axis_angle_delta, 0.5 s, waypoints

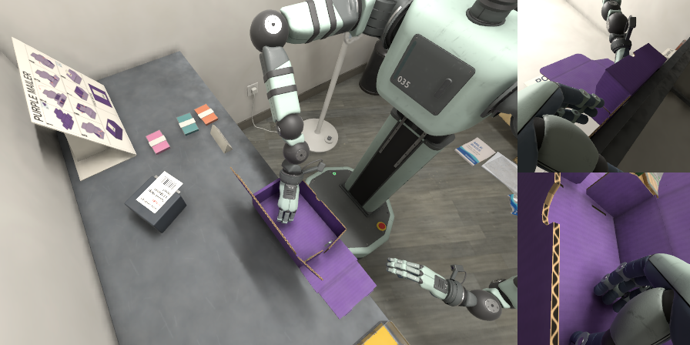R 464 4 795, 7 -3 -100, 62 79 2, 41, tips 12 12 104, 18 65 105, 3 66 105, -10 66 102. L 291 303 761, 43 -64 -64, -37 52 -77, 81, tips 12 10 103, 18 -89 104, 3 -89 105, -11 -90 103. Base. Camera 689 197 1510, -27 -43 -86, -85 53 0

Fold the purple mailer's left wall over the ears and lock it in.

right position: -0.1 -0.1 -0.9; rotation: -0.39 -0.73 -0.57 0.1; gripper: 3.9; thumb: 0.1 0.1 0.0; index: 0.0 0.0 0.0; middle: 0.0 0.0 0.0; ring: 0.0 0.0 0.0
left position: 1.6 0.2 -5.2; rotation: -0.03 0.10 1.00 1.7; thumb: 0.0 0.0 0.0; index: 0.0 0.0 0.0; middle: 0.0 0.0 0.0; ring: 0.0 0.1 0.0
base: 0.0 0.0 0.0
